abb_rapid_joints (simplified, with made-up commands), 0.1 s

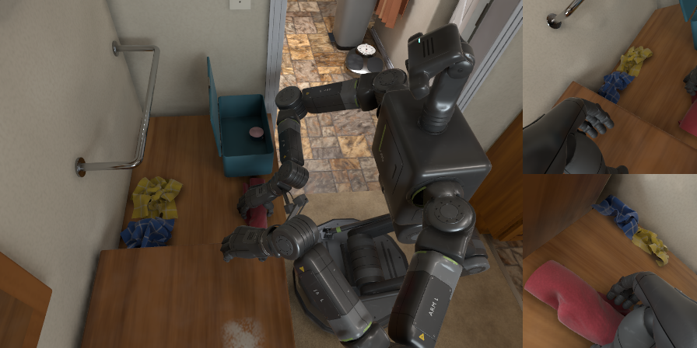R joints 69 23 -88 112 25 -89 88, 454 -13 18, 0 1 -100, 100 1 0, 66, tips 15 6 124, 21 87 125, 4 87 126, -13 87 122, -27 86 110. L joints 76 59 -52 119 70 -79 29, 488 214 223, 0 0 -100, -90 43 0, 55, tips 15 -12 124, 21 -82 125, 4 -82 125, -12 -82 121, -27 -84 109. Torso joints 200. Base. Camera 502 571 1021, -6 -60 -80, -100 5 3
T_ROB_R: MoveAbsJ [68.9,23.0,-88.1,111.9,24.5,-88.9,87.6], v10, fine, tool0;
T_ROB_R: g_MoveTo 66.2;
T_ROB_R: Set_thumb [15.1,6.1,124.4];
T_ROB_R: Set_index [21.2,87.3,125.4];
T_ROB_R: Set_middle [3.7,87.3,125.5];
T_ROB_R: Set_ring [-12.6,87.4,122.0];
T_ROB_R: Set_little [-26.9,86.1,110.1];
T_ROB_L: MoveAbsJ [75.7,58.6,-52.4,118.9,70.0,-78.9,29.2], v10, fine, tool0;
T_ROB_L: g_MoveTo 54.9;
T_ROB_L: Set_thumb [14.7,-11.8,124.4];
T_ROB_L: Set_index [20.9,-81.7,125.1];
T_ROB_L: Set_middle [3.7,-81.6,125.2];
T_ROB_L: Set_ring [-12.5,-82.1,121.4];
T_ROB_L: Set_little [-27.4,-84.2,109.2];
Set_torso [199.7];
Set_base [0.0,0.0,0.0];

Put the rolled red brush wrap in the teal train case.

T_ROB_R: MoveAbsJ [68.9,22.8,-88.2,111.8,24.5,-89.5,87.7], v10, fine, tool0;
T_ROB_R: g_MoveTo 66.0;
T_ROB_R: Set_thumb [14.9,5.8,124.4];
T_ROB_R: Set_index [21.2,87.0,125.5];
T_ROB_R: Set_middle [3.7,87.4,125.0];
T_ROB_R: Set_ring [-12.6,87.6,122.0];
T_ROB_R: Set_little [-27.9,88.8,109.1];
T_ROB_L: g_MoveTo 54.7;
T_ROB_L: Set_thumb [14.7,-12.0,124.3];
T_ROB_L: Set_index [20.9,-82.3,125.1];
T_ROB_L: Set_ring [-12.5,-82.2,121.4];
T_ROB_L: Set_little [-27.5,-84.3,109.2];
Set_base [0.1,-0.2,0.0];
